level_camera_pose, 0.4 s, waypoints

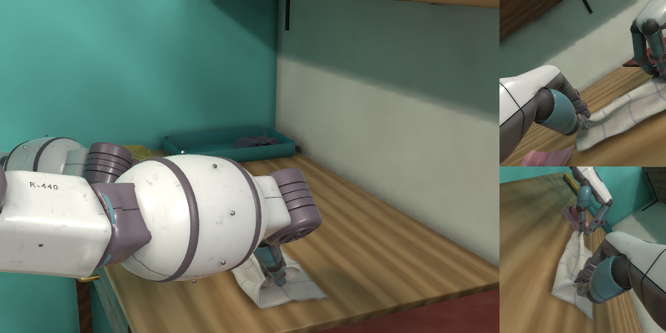R 49 492 948, 23 93 29, -28 -22 93, 0, tips 18 50 153, 30 61 154, 7 63 156. L -41 478 1122, 54 84 12, -81 55 -22, 0, tips 20 -50 154, 30 -67 156, 6 -65 155. Base. Camera 543, 0 30 95, 100 -1 0
R512623487523593529472478593000t500500500i500500500m500500500 L490619530554584512419555478000t500500500i500500500m500500500 B500500500

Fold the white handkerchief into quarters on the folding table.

R517625488520594527472479594000t508536483i499475488m499485492 L496622533553584512419554478001t507459480i499529486m501514493
